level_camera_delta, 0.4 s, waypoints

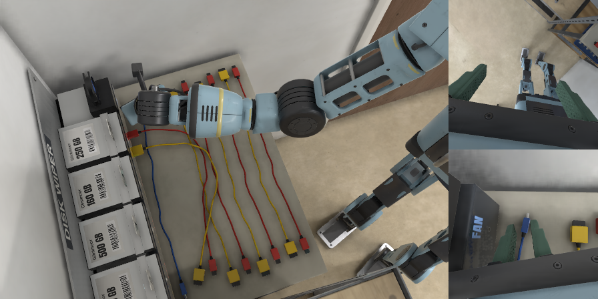R -216 994 509, -32 81 49, 83 0 56, 24. L 472 645 -75, 0 100 0, -66 0 75, 110. Camera 1030, 0 93 36, 100 0 0

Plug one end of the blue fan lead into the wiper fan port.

R497520509500510501500 L500500500
